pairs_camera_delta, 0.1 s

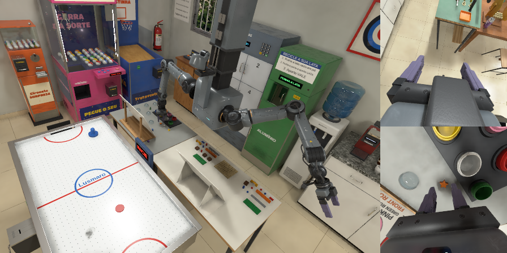R -289 -64 2158, -13 79 60, 96 -6 29, 38. L 697 405 1069, 38 92 4, -73 33 -60, 94. Base. Camera 1322, 13 -79 -60

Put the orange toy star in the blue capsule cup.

R: position x=-2 y=+19 z=+15 rotation rx=-0.1 ry=+0.5 rz=+0.4 | L: position x=+0 y=+0 z=+0 | base forward=+0 left=+0 turn_left=+0.0
